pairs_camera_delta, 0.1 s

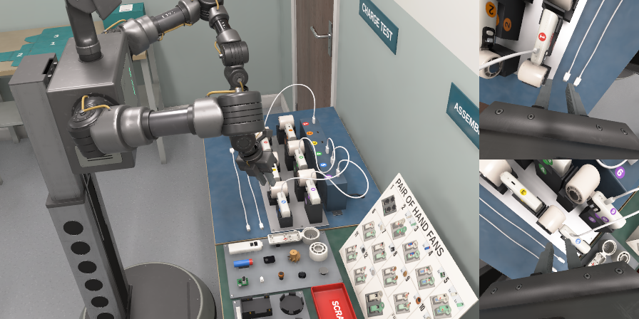R 86 68 1593, 39 66 65, 83 5 -55, 23. L 20 -122 1895, 15 81 57, -94 29 -15, 28. Base. Camera 1105, -8 -81 -58

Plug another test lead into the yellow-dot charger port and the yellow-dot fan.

R: position x=-4 y=+25 z=-21 rotation rx=-7.1 ry=-11.0 rz=-1.2 grip=+3 | L: position x=-6 y=-2 z=+3 rotation rx=+2.1 ry=+0.7 rz=+2.4 | base forward=+0 left=+0 turn_left=+0.0
